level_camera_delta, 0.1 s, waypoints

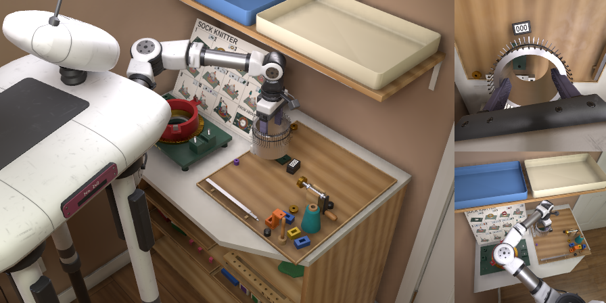R 114 1039 1295, 0 100 0, -55 0 -84, 76. Base. Camera 1179, -1 66 75, 100 2 0

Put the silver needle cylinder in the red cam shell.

R424477488500499500504 B500500500
